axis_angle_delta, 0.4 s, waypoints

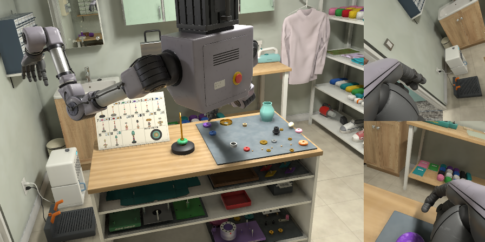R 567 -495 61, 16 34 -93, 85 -52 -4, 41, tips 15 8 119, 24 85 120, 5 43 74, -11 40 66, -27 38 59. L 593 424 535, 0 0 -100, -100 0 0, 96, tips 15 12 123, 26 -105 124, 5 -106 125, -16 -106 122, -40 -102 103. Base. Camera -851 791 901, 73 -55 -41, -63 -77 -8

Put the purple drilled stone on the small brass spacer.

right position: 0.1 -0.4 -0.1; rotation: -0.60 0.14 -0.79 1.2; thumb: 0.0 0.0 0.0; index: 0.0 0.0 0.0; middle: 0.0 0.0 0.0; ring: 0.0 0.0 0.0; little: 0.0 0.0 0.0
left position: 0.0 0.0 0.0
base: 0.0 0.0 0.0
